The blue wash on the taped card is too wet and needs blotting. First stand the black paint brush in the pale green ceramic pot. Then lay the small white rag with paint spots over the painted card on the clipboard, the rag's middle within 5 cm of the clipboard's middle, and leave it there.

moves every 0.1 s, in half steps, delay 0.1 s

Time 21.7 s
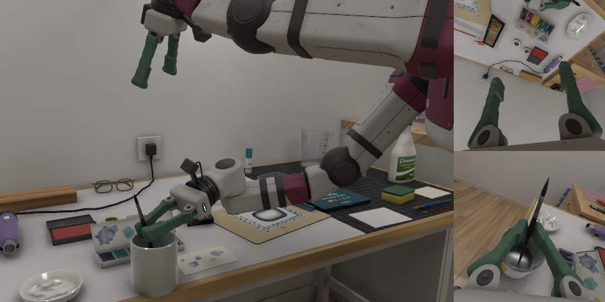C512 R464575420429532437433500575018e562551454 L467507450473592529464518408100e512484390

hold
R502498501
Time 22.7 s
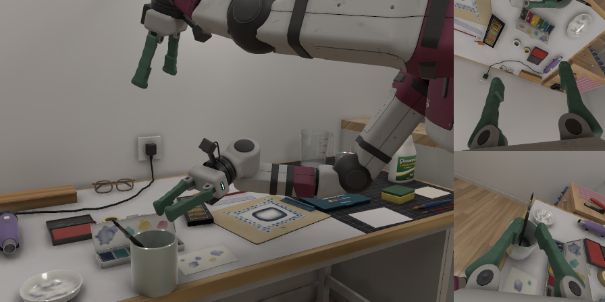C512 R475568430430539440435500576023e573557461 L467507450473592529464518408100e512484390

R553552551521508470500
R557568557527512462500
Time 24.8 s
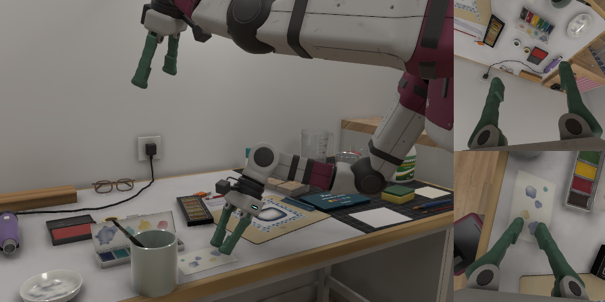C512 R499599454457587475451500587023e583560468 L467507450473592529464518408100e512484390

R502510501
R500510500
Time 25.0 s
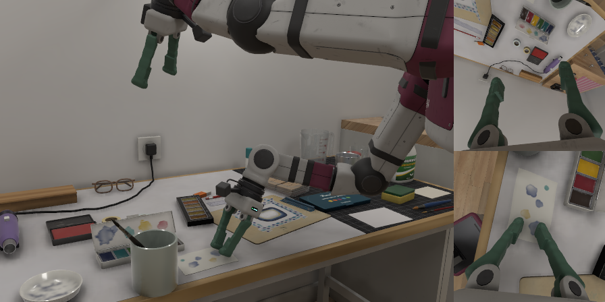C512 R500600454457587475451500587023e583560468 L467507450473592529464518408100e512484390

R500510500
R500514500
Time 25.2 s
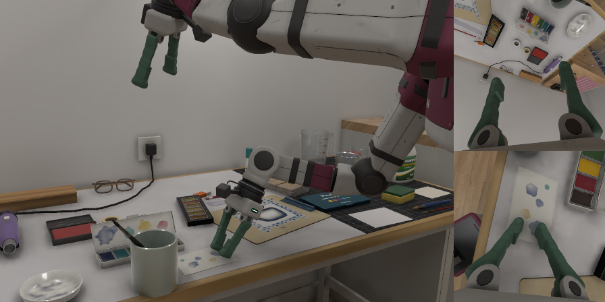C512 R499600454457587475450500587023e583560468 L467507450473592529464518408100e512484390

R500500500
hold
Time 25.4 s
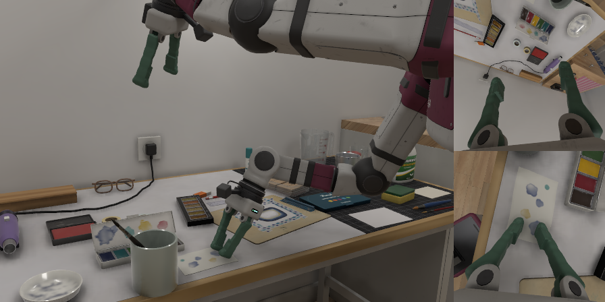C512 R500600454457587475450500587023e583560468 L467507450473592529464518408100e512484390

hold
hold
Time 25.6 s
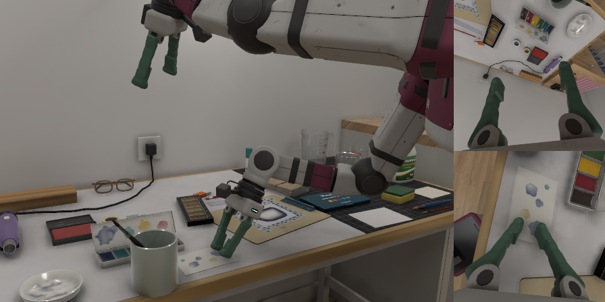C512 R499600454457587475451500587023e583560468 L467507450473592529464518408100e512484390

hold
hold
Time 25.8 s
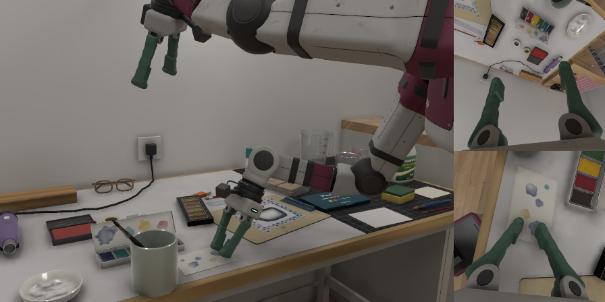C512 R499600454457587475451500587023e583560468 L467507450473592529464518408100e512484390

R500504500
R500508500500500500490
R500508500500500500490
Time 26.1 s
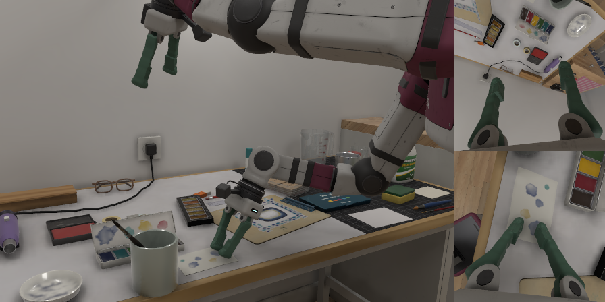C512 R499600454457587475451500587023e583560468 L467507450473592529464518408100e512484390

R500508500500500500490
hold
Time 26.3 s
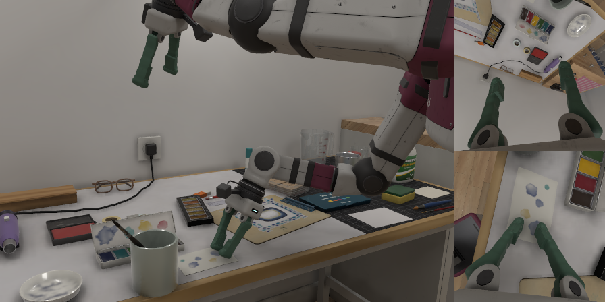C512 R499600454456587475450500587023e583560468 L467507450473592529464518408100e512484390

hold
R499508502501500498490
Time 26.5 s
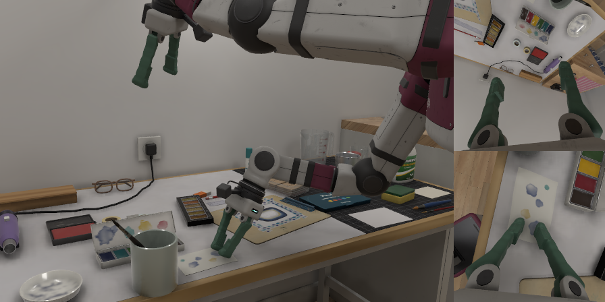C512 R499600454456586475450500587017e583560468 L467507450473592529464518408100e512484390

R499506502501500498493
R501506503500500500495
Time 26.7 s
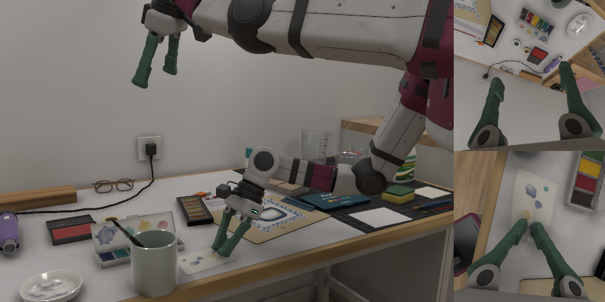C512 R499600454457587475450500587009e583560468 L467507450473592529464518408100e512484390

hold
hold
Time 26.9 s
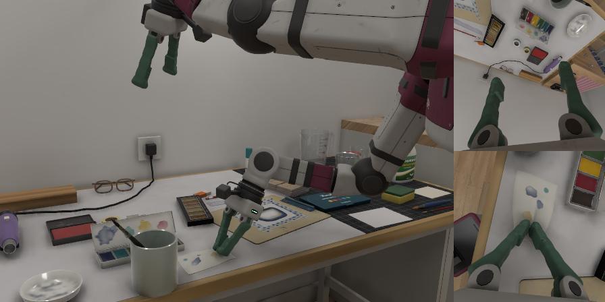C512 R499601454457587475450500587001e583560468 L467507450473592529464518408100e512484390

R500504500
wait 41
R500498500
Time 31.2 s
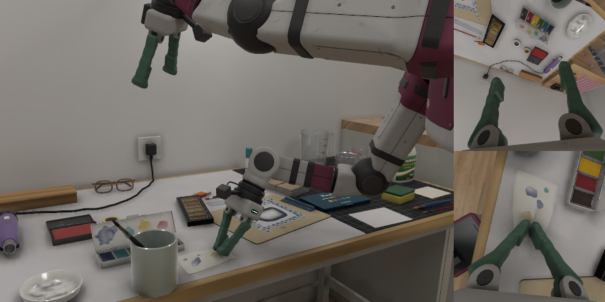C512 R499601454457587475450500587001e583560468 L467507450473592529464518408100e512484390

R500492500
R500476504
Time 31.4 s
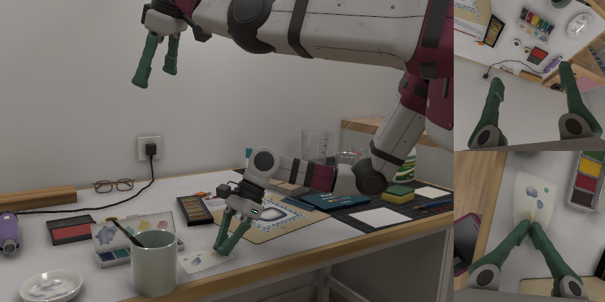C512 R499600454457587475450500587001e583560468 L467507450473592529464518408100e512484390

R502460510
R507442519
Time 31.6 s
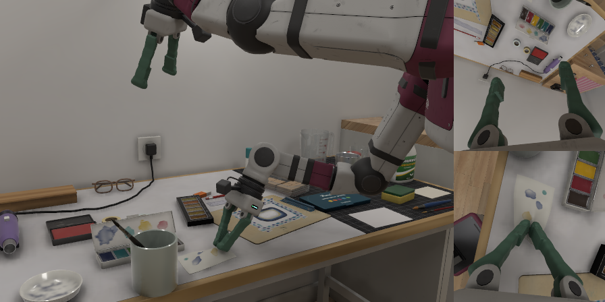C512 R499597455457587475450500587001e583560469 L467507450473592529464518408100e512484390

R511430525498502499500
R513426533
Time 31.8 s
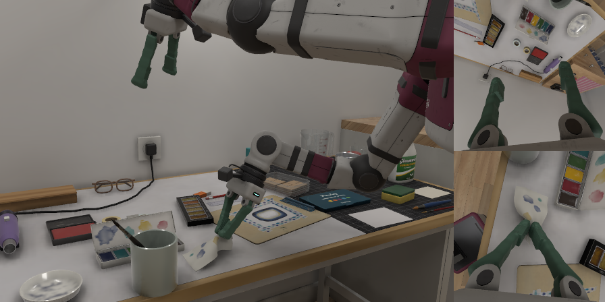C512 R501590457456587475451500587001e582559472 L467507450473592529464518408100e512484390

R516428541501498498500
R522446548501492498500
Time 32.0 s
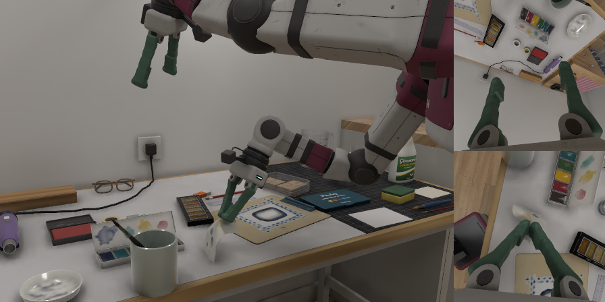C512 R503580462457587475451500587001e582555481 L467507450473592529464518408100e512484390

R528464559501488498500
R534484573500486496500
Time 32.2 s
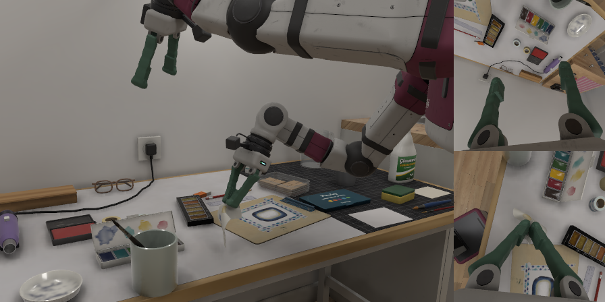C512 R505576467458587474448500585001e582554484 L467507450473592529464518408100e512484390

R538498584500486496500
R537500590500486500500
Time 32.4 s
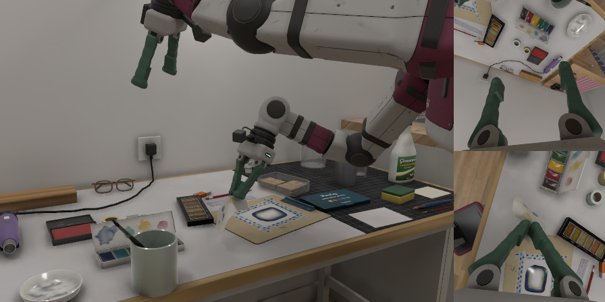C512 R509575475461588472443501582001e585550493 L467507450473592529464518408100e512484390

R537494592499488502500
R535492587499492502500
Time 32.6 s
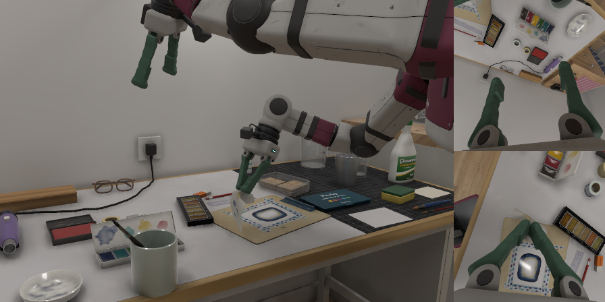C512 R514574488463587469438502579001e592543504 L467507450473592529464518408100e512484390

R530490578501494503500
R524492562
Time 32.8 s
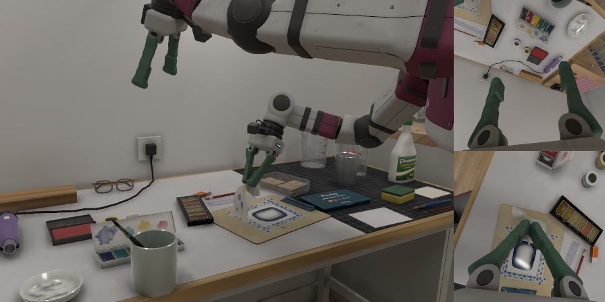C512 R517573495463587468437501577001e594540506 L467507450473592529464518408100e512484390

R518498546
R510500527
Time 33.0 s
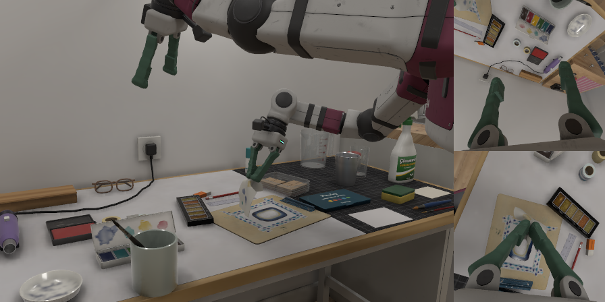C512 R520573502462587468436501577001e598537510 L467507450473592529464518408100e512484390

R505502513
R502502505
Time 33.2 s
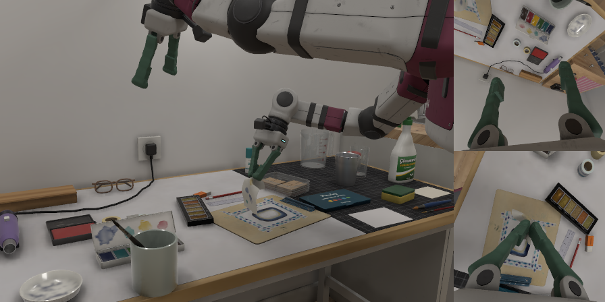C512 R521573504462587468436501577001e599535511 L467507450473592529464518408100e512484390

hold
hold
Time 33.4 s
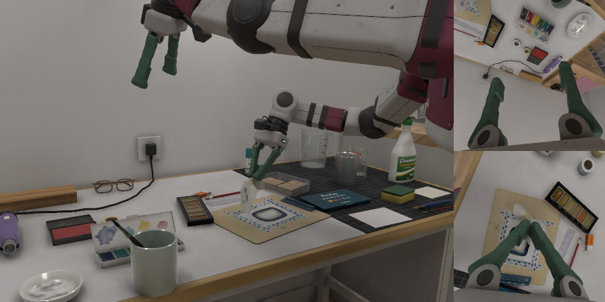C512 R521573505462587468436501577001e599535511 L467507450473592529464518408100e512484390

hold
hold
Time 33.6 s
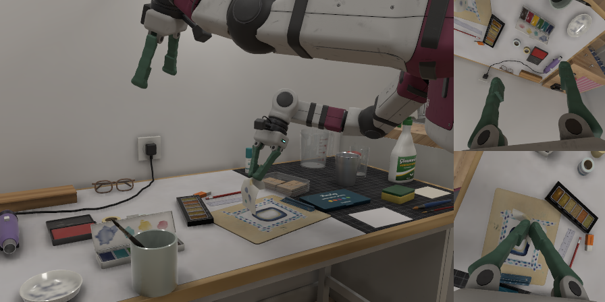C512 R521573505462587468436501577001e599535511 L467507450473592529464518408100e512484390

hold
hold
